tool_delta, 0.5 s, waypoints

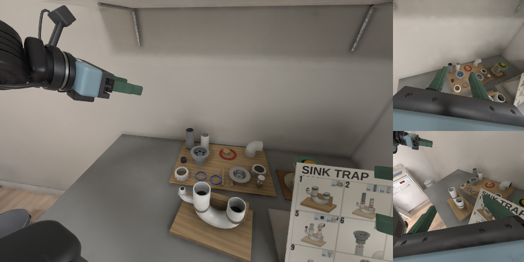R 275 206 147, -68 40 61, 68 4 73, 110. L -160 122 382, 52 44 74, 78 11 -61, 51. Base. Camera 548, 0 55 84, 100 0 0

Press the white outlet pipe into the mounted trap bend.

R500500500 L367473636512498500500 B500500500
